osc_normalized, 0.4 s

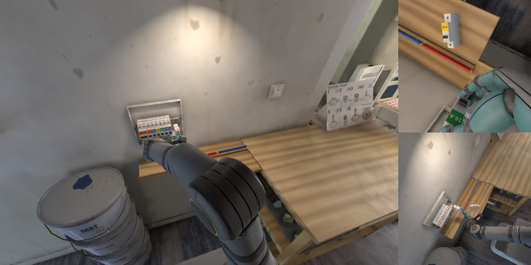R 553 61 1065, 90 -43 -6, -9 -5 -99, 40, tips 14 13 104, 18 66 105, 4 66 105. Base. Head -17 38. Camera 22 134 1526, 75 -23 -62, -29 -96 0

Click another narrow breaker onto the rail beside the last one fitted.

[0.009, 0.012, 0.009, 0.018, -0.001, -0.013, 0.36, 0.000, 0.000, 0.000, 0.000, 0.000, 0.000, 0.000, 0.000, 0.000, 0.000, 0.000, 0.000, 0.000, 0.000]
